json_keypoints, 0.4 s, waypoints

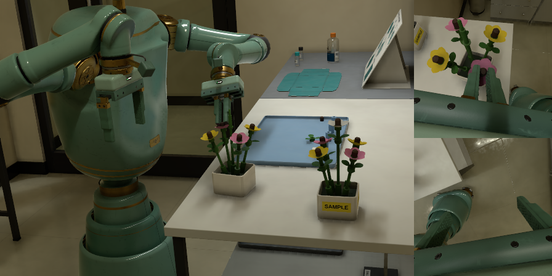R 360 -440 1084, 0 0 -100, 0 -100 0, 110. L 408 -54 978, 24 -68 -70, -97 -13 -20, 12. Base. Camera 1047 -1428 1457, -42 84 -33, 90 42 -8
{"right": {"points": [359.7, -439.8, 1203.8, 359.7, -375.0, 1083.7, 359.8, -505.0, 1083.9]}, "left": {"points": [380.1, 27.6, 1062.0, 392.8, -56.0, 975.2, 424.1, -51.7, 981.7]}, "base": [0.0, 0.0, 0.000]}

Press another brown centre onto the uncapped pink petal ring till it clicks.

{"right": {"points": [361.3, -440.5, 1203.2, 361.2, -375.7, 1083.1, 361.4, -505.7, 1083.3]}, "left": {"points": [379.7, 29.3, 1065.8, 397.8, -52.2, 979.0, 417.6, -49.6, 983.0]}, "base": [0.1, -0.2, 0.000]}
